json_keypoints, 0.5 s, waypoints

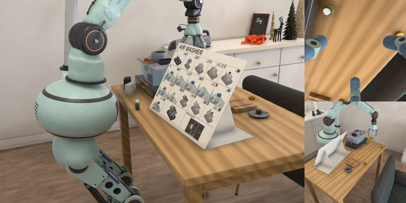R 517 199 156, -1 0 -100, 100 -3 -1, 88, tips 0 -52 146, 45 26 146, -45 26 146. Base. Camera -182 -1335 496, 28 90 -34, 95 -31 -4
{"arm": {"points": [518.7, 199.0, 275.6, 462.9, 200.0, 156.3, 571.1, 197.1, 154.9], "thumb": [0.0, -52.4, 146.4], "index": [44.8, 26.3, 146.1], "middle": [-45.1, 26.0, 146.4]}, "base": [0.0, 0.0, 0.000]}

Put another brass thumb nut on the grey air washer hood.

{"arm": {"points": [615.3, 232.2, 211.1, 572.4, 198.9, 91.1, 657.9, 265.6, 91.0], "thumb": [0.0, -52.3, 146.5], "index": [44.9, 26.4, 146.1], "middle": [-45.5, 26.2, 146.3]}}
